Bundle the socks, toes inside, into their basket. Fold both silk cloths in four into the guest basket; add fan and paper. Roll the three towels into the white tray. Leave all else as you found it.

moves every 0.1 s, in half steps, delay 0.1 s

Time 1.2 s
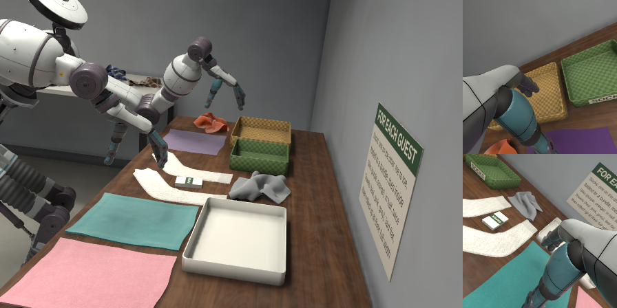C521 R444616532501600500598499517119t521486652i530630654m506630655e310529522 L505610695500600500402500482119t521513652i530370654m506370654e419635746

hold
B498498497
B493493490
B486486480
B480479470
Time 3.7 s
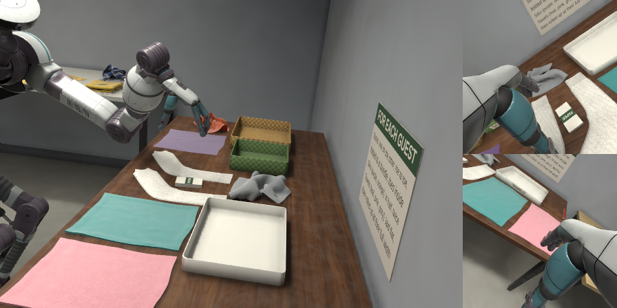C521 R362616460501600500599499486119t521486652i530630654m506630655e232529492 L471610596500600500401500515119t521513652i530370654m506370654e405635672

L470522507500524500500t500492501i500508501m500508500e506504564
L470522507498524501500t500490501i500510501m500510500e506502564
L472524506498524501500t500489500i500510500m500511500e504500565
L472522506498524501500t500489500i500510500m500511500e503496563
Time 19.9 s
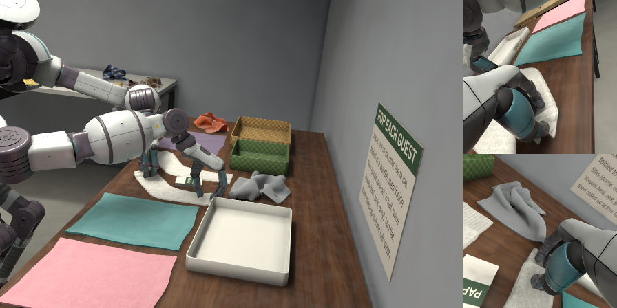C521 R496650560502600500599498486022t521536653i530580654m506577655e369611507 L441651597501600498453502588024t521466653i530420654m506423655e405624730

R496502501t500504500i500495500m500495500 L504504495t500495500i500504501m500506500
R494502502t500504500i500495500m500495500 L505504494t500495500i500505500m500506500
R494502502t500504500i500495500m500495500 L505504494t500495500i500507500m500506500
R496502501t500504500i500495500m500495500 L504504495t500495500i500506500m500506500
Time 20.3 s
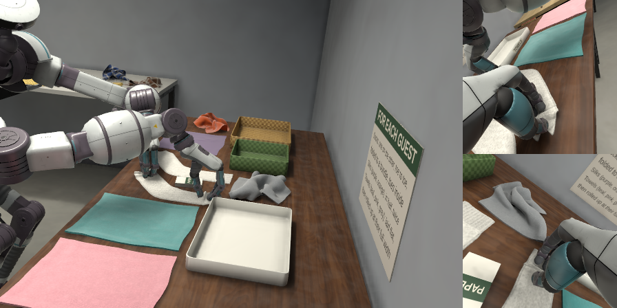C521 R495650560502600500599497486012t521541653i530575655m506571655e369611506 L441651596501600498453502588012t521460653i530426655m506430655e405624729

R497502500t500504500i500495500m500495500 Lt500495500i500506500m500506500
Rt500504500i500495500m500495500 Lt500494500i500507500m500506500
Rt500505500i500495500m500494500 Lt500494500i500507500m500505500
Rt500505500i500495500m500494500 Lt500494499i500507499m500504499
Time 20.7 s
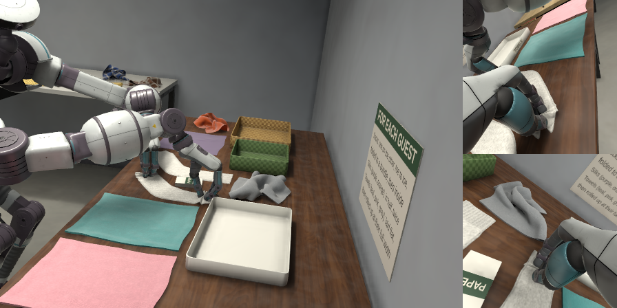C521 R494650560502600500599498486002t521545653i530569655m506566655e368611506 L442651595501600498453502588000t521455654i530433656m506437655e405624728

Rt500506500i500494500 Lt500493499i500506498
Rt500507499i500494499m500497499 Lt501492498i500507498m500504498
Rt501508498m500496498 Lt502480493i499514494m500507496
Rt502521493i499486495m501493496 Lt504469487i499522490m501511494
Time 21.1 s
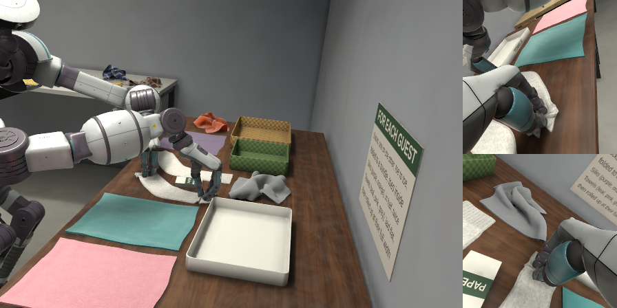C521 R494650560502600500599498486000t521546654i530565656m506562656e368611506 L442651595501600498453502588000t521454654i530435655m506438655e405624728

Rt503532487i499479491m501489494 Lt504465485i499524489m501511494
Rt504535484i499477489m501488493
hold
Rt505535485
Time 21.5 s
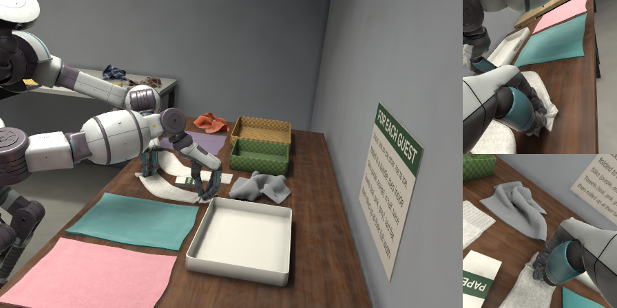C521 R494650560502600500599498486000t521548654i529564655m505561655e368611506 L441651595501600498453502588000t520453654i528435655m504440654e405624728

Rm502489494
L500502500
R500494500 L500494500
R500484500 L499486498e506486501
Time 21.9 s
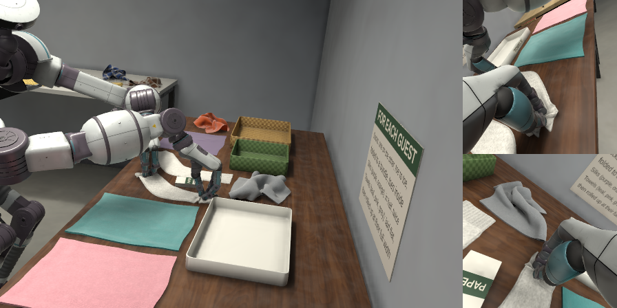C521 R494650560502600500599498486000t521549654i530564655m506561655e368611506 L441651595501600498453502588000t520453654i528435655m504440654e405624728

R500476497 L499478498
R499474496 L499474498
R496468495 L496468495
R495462494 L496462491
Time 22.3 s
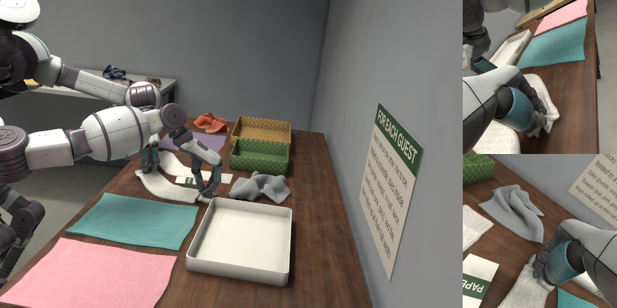C521 R494645560502600500599498486000t521549654i530564655m506561655e369609505 L441645595501600498453502588000t520453654i528435655m504440654e407620728

R493458488 L493460488
R491460484 L491460484
R488464481 L488462481
R487466480e489480483 L487464480
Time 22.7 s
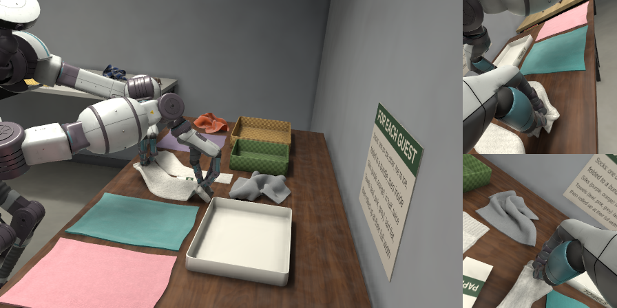C521 R492637557503600500599497486000t521549654i530564655m506561655e367606503 L439637592501600498453502588000t520453654i528435655m504440654e409617724

R487466477e487480483 L486468478
R486468475e485482481 L483470475
R482472473 L481472472
R482476473 L482476473
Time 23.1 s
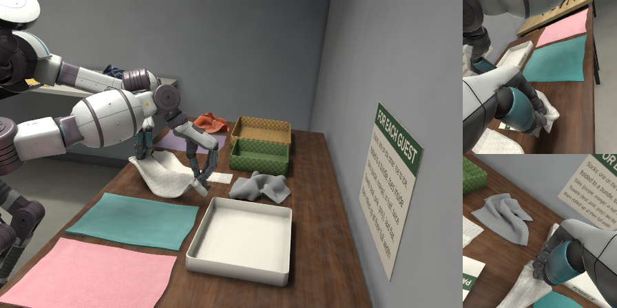C521 R489630552503600499599497486000t521549654i530564655m506561655e364603499 L436631587501600498453502588000t520453654i528435655m504440654e412614719

R488468481 L488468481
R496464491 L494464492e508474491
R499460498 L499462498
R500462500 L500462500
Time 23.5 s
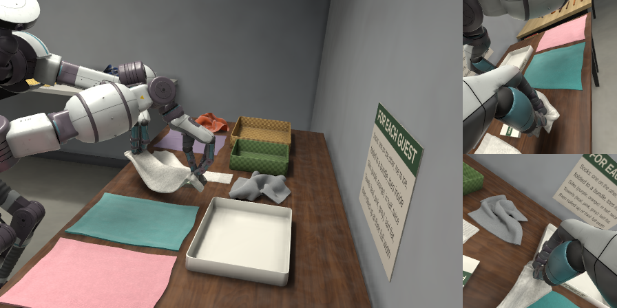C521 R487624549503600500599497486000t521549654i530564655m506561655e363601498 L434625585501600498453502588000t520453654i528435655m504440654e413611716

R499462498 L499462498
R498462497 L498462497
R498460497 L498460497
R499464498 L498464497
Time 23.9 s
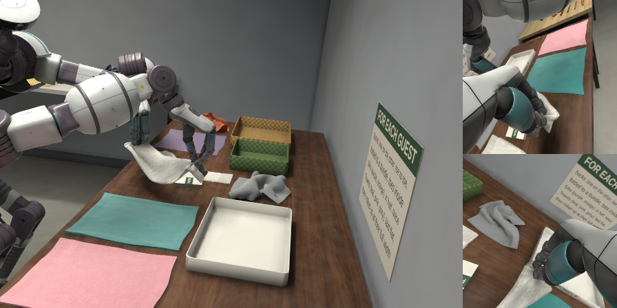C521 R487616549503600500599497486000t521549654i530564655m506561655e364597498 L434617584501600498453502588000t520453654i528435655m504440654e415605714

R500478500 L499478498
L500494500
hold
hold
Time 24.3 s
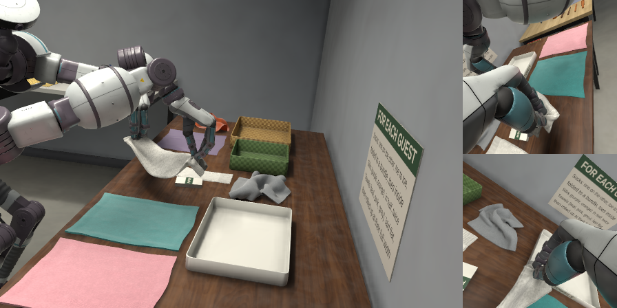C521 R487613549502600500599498486000t521549654i530564655m506561655e365596498 L434614584501600498453502588000t520453654i528435655m504440654e415604714

hold
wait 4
R500500513 L499500516
R498500527500502500500e506494505 L500500530500502500500
R497500535 L499500538
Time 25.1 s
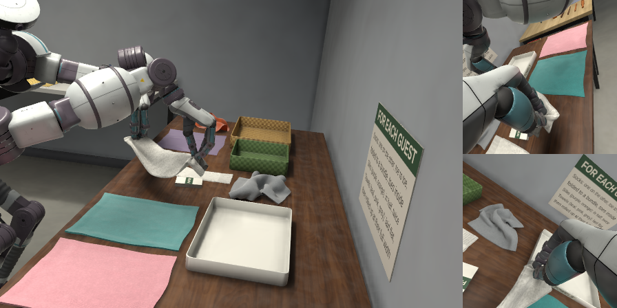C521 R487613551502600500599498485000t521549654i530564655m506561655e366595499 L434614587501600498453502588000t520453654i528435655m504440654e415604716

R497500535500502500500 L499502538498502501500
R497502535500502500500 L499502538e489500539
R498504534 L500502536501502502500
R497502535500502500500 L501500537
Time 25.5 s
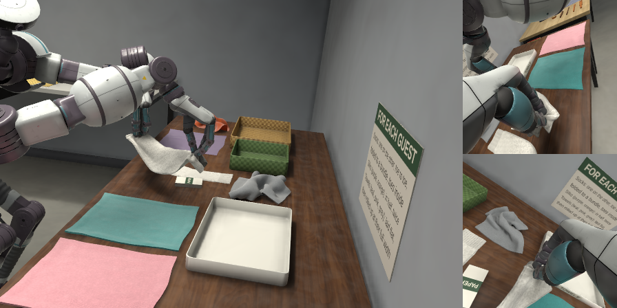C521 R486613559503600500599497484000t521549654i530564655m506561655e368595501 L434614595501600498454503589000t520453654i528435655m504440654e412605724

R496502534 L499502538500502500500
R497500535500502500500 L499502538500502500500
R498500534 L501500537
R498502534 L501500537501502502500
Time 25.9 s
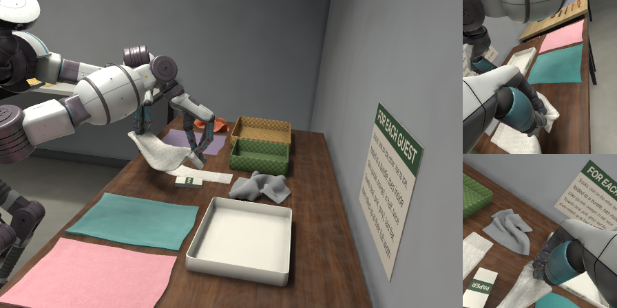C521 R486613565503600500598497483000t521549654i530564655m506561655e370596503 L434614601501600498455503589000t520453654i528435655m504440654e411606729

R497502532500502500500 L498502537
R497502535 L498502537500502500500
R497500535500502500500e514494515 L501500537500502500500
R497502535 L501500537
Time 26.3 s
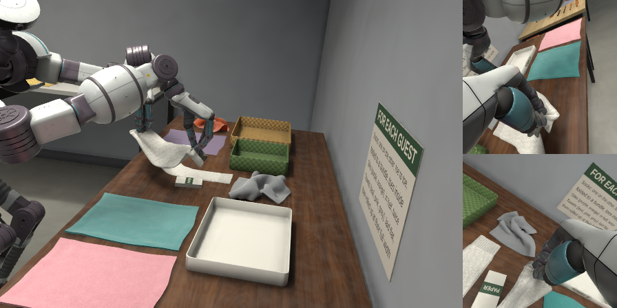C521 R485614573503600500598497482000t521549654i530564655m506561655e373596507 L434615610501600498456502590000t520453654i528435655m504440654e407606738

R498500534500502500500 L498500537500502500500
R498502534500502500500 L499502538500502500500
R498500534 L501502537e482496536
R497502535500502500500 L501502537501502502500
